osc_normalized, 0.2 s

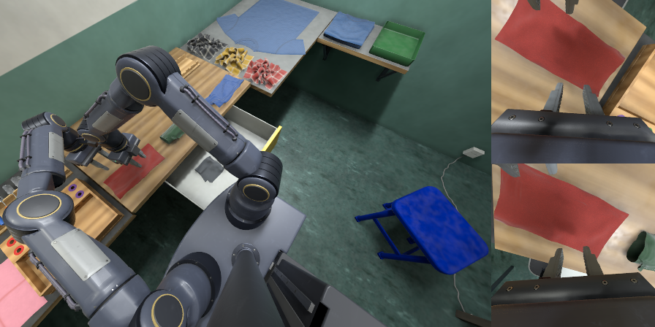R 541 -39 894, -3 1 -100, 42 -91 -2, 34. L 640 47 895, -18 1 -98, -41 91 8, 34. Base. Head -55 66. Camera 9 -49 1534, 23 -33 -91, -82 -57 0

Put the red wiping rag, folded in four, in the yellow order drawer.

[-0.020, 0.079, -0.032, -0.014, -0.023, -0.213, 0.38, -0.003, -0.069, -0.033, -0.041, 0.002, -0.215, 0.37, 0.000, 0.000, 0.000, 0.000, 0.000]
